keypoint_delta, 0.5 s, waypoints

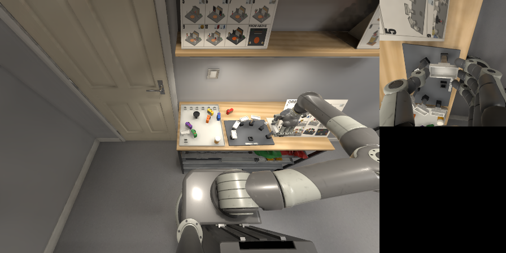R 607 752 477, -3 100 4, 8 4 -100, 63, tips 0 -42 176, 30 35 178, 0 44 179, -30 35 178. Base. Camera 897, 0 84 55, 100 0 0

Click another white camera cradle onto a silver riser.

R499504500502501484500500515t500506499i500500500m500492499r500500500 B500500500
